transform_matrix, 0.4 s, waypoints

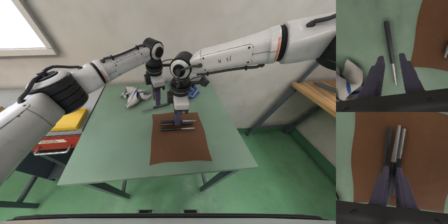R 463 -42 906, 0 0 -100, -100 -5 0, 14. L 597 60 909, 5 3 -100, -93 -35 -6, 31. Base. Head 0 48. Camera 149 0 1315, 67 0 -74, 0 -100 0
right matrix: 0.054 -0.999 -0.003 0.463 -0.999 -0.054 0.003 -0.042 -0.003 0.002 -1.000 0.906; gripper: 0.014
left matrix: 0.356 -0.933 0.050 0.597 -0.935 -0.355 0.026 0.060 -0.006 -0.056 -0.998 0.909; gripper: 0.031
base: 0.000 0.000 0.000
head: -0.001 0.839

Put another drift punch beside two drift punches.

right matrix: 0.057 -0.998 -0.001 0.464 -0.998 -0.057 0.005 -0.039 -0.005 0.001 -1.000 0.901; gripper: 0.000
left matrix: 0.356 -0.933 0.050 0.597 -0.935 -0.355 0.025 0.060 -0.006 -0.055 -0.998 0.905
